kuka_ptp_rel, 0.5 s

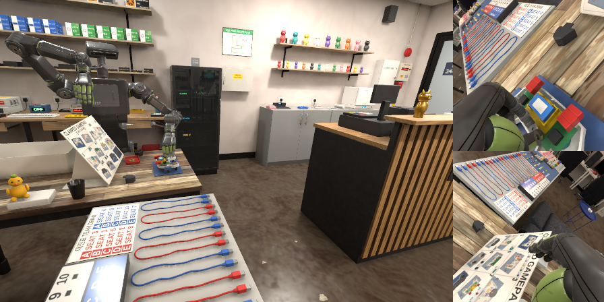R joints 142 24 -114 115 96 -69 87, 424 -44 1106, 0 0 -100, 100 0 0, 96, tips 15 -12 123, 21 106 124, 4 106 125, -13 107 122, -28 104 102. L joints 36 45 -31 87 54 -63 0, 564 311 804, 0 0 -100, -95 33 0, 0, tips 22 -37 123, 16 -59 124, 7 -44 66, -10 -41 59, -21 -40 53. Torso joints 379. Base. Camera 1747 137 1244, -86 40 -32, 41 91 4

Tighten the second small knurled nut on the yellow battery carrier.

R: PTP_REL {A1 -0.02, A2 -0.18, A3 0.04, A4 -0.11, A5 0.04, A6 -0.03, A7 0.04}
L: PTP_REL {A1 0.22, A2 0.00, A3 -0.05, A4 -0.41, A5 0.45, A6 -0.19, A7 -0.94}
L: GRIP(5.2)
L: SET_thumb({thumb_x 0.6, thumb_y 31.6, thumb_z 13.2})
L: SET_index({index_x -4.9, index_y -29.4, index_z 13.1})
L: SET_middle({middle_x 0.1, middle_y -0.2, middle_z 2.2})
L: SET_ring({ring_x 0.1, ring_y 0.8, ring_z 2.5})
